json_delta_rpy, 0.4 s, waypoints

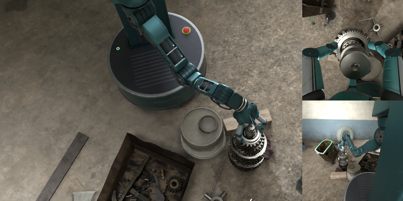R 603 314 417, 33 5 -94, -25 -96 -14, 82, tips 0 -48 152, 44 25 153, -43 25 152. Camera 1080 77 1909, -43 -8 -90, 19 97 -18

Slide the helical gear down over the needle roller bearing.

{"arm": {"position": {"x": -0.9, "y": 0.0, "z": -2.9}, "rotation": {"roll": 0.1, "pitch": -0.5, "yaw": 0.0}, "grip": 0.45, "thumb": {"thumb_x": 0.0, "thumb_y": 34.1, "thumb_z": -10.0}, "index": {"index_x": -46.0, "index_y": -29.0, "index_z": -23.5}, "middle": {"middle_x": 44.0, "middle_y": -19.0, "middle_z": -18.0}}}
